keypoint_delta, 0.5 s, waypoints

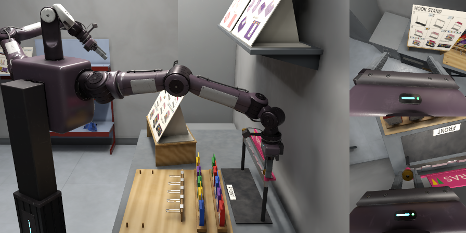R 337 607 1106, 0 100 0, 10 0 99, 27. L -398 317 1928, 68 72 16, 23 0 -97, 110. Base. Camera 827, 0 33 94, 100 0 0

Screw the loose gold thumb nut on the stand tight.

R499501500487499538514499461 L500500500499500500499500500 B500500500
